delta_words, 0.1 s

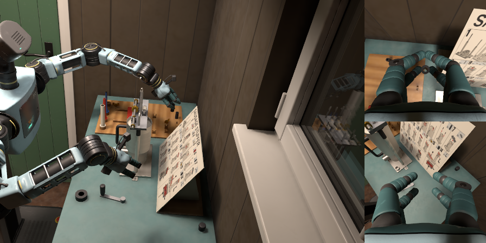R -73 791 851, 43 71 56, 79 0 -61, 28, tips 19 -22 131, 19 22 131, -19 22 131, -19 -23 131. L 79 867 1398, 69 72 7, 12 -1 -99, 0, tips 19 6 130, 19 -7 130, -19 -14 131, -19 15 131. Base. Camera 1870, 7 57 82, 99 -13 0

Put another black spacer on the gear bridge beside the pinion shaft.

R right 0 tipaway 0 open 1i500500500m500501500r500500500 L left 18 up 57 near 62 cw 6t500498500i500503499m500506498r500494499 B500500500
